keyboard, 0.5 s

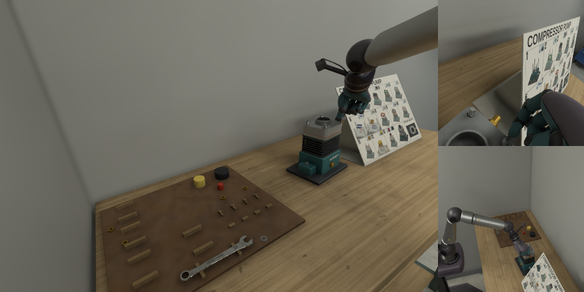R 378 236 676, -16 98 13, 65 0 76, 3, tips 17 33 107, 19 58 108, 7 44 64, -10 42 57, -21 41 52. Base. Camera 417, -3 40 92, 100 9 0

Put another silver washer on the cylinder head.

> a1 f6 x3
